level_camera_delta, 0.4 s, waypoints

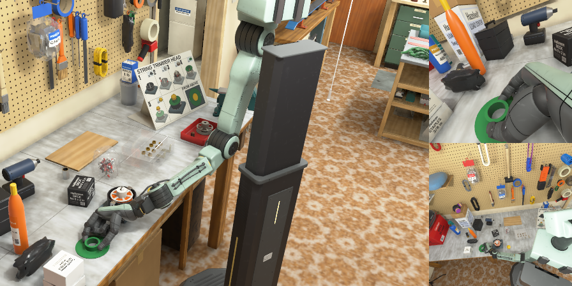R -287 1109 1202, -38 58 -72, -88 0 47, 26, tips 20 25 149, 20 86 150, 8 52 79, -14 49 72. Base. Camera 1128, 5 50 86, 100 -10 0

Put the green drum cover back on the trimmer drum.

R500481499500500500485t501519496i502483496m500500498r500501496 B500500500
